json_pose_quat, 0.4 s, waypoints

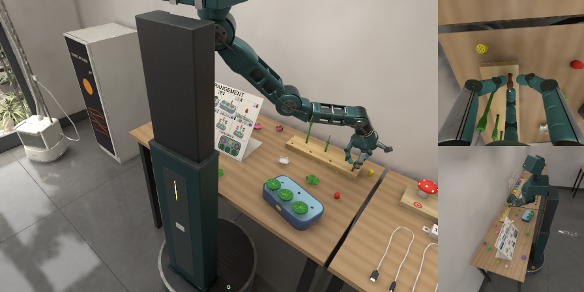R 398 -483 77, 0 0 -100, -78 63 0, 20, tips 0 -17 152, 18 10 152, -15 8 152. Base. Camera -672 -555 845, 64 47 -61, 60 -80 1
{"arm": {"position": [0.398, -0.483, 0.077], "rotation": [0.001, 0.431, -0.902, 0.002], "gripper": 0.020, "thumb": [0.000, -0.017, 0.152], "index": [0.018, 0.010, 0.152], "middle": [-0.015, 0.008, 0.152]}, "base": [0.000, 0.000, 0.000]}

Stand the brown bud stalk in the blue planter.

{"arm": {"position": [0.398, -0.483, 0.081], "rotation": [-0.001, 0.437, -0.900, -0.002], "gripper": 0.008, "thumb": [0.000, -0.011, 0.152], "index": [0.014, 0.008, 0.152], "middle": [-0.008, 0.005, 0.152]}, "base": [0.000, 0.000, 0.001]}
